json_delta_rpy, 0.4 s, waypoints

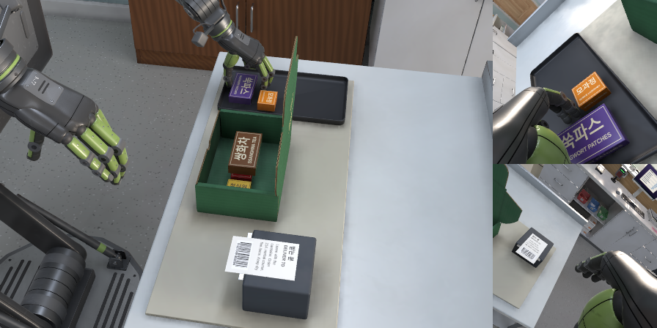R 370 -364 363, 0 0 -100, 100 0 0, 96, tips 15 -12 123, 21 106 124, 4 106 125, -13 107 122, -28 104 102. L 491 276 27, 0 1 -100, -100 1 0, 62, tips 15 -8 124, 24 -85 125, 7 -85 125, -10 -40 66, -21 -39 59. Base. Camera 676 -918 925, -11 71 -69, 99 16 1

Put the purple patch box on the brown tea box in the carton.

{"right": {"position": {"x": -0.2, "y": -0.2, "z": 0.0}}, "left": {"position": {"x": 0.0, "y": -0.2, "z": 0.4}, "rotation": {"roll": 0.0, "pitch": -0.1, "yaw": 0.5}, "grip": 0.53, "thumb": {"thumb_x": 0.0, "thumb_y": -5.9, "thumb_z": 0.0}, "index": {"index_x": 0.0, "index_y": 6.0, "index_z": 0.0}, "middle": {"middle_x": 0.0, "middle_y": 6.1, "middle_z": 0.0}, "ring": {"ring_x": -0.1, "ring_y": 0.1, "ring_z": 0.0}, "little": {"little_x": 0.4, "little_y": -0.1, "little_z": 0.0}}, "base": {"forward": 0.0, "left": -0.5, "turn_left": 0.0}}
